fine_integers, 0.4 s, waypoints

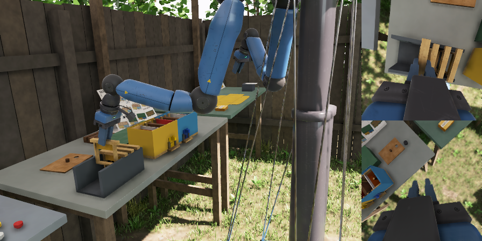R 448 -433 343, 51 -17 -85, -31 -95 0, 19. L 484 472 171, 30 9 -95, 27 -96 0, 19. Base. Camera -438 1061 505, 65 -72 -25, -75 -66 -6
44807,-43309,34273,29015,-4646,8366,1936,48448,47216,17122,-30273,-4206,-4868,1866,0,0,0

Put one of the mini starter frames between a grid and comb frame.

44807,-43313,34271,29018,-4646,8362,1936,49049,45209,24258,-30289,-4214,-4851,0,-10,-5,-2
